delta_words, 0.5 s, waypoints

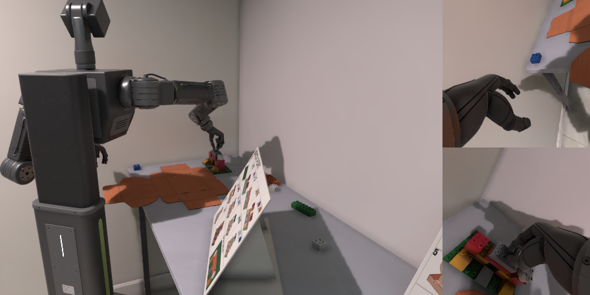R -26 460 1643, 0 100 0, 95 0 32, 6, tips 13 28 105, 20 45 106, 5 47 106, -8 34 55, -18 33 50. L -572 502 1512, 0 100 0, -27 0 -96, 49, tips 13 -8 104, 20 -70 106, 5 -70 105, -8 -34 55, -18 -33 50. Base. Camera 570, 0 27 96, 100 0 0

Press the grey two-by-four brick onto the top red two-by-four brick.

R down 9 close 6t500507499i500496499m500496499r500500500l500500500 L right 0 open 1t500500500i499500500m500500500l500500500 B500500500
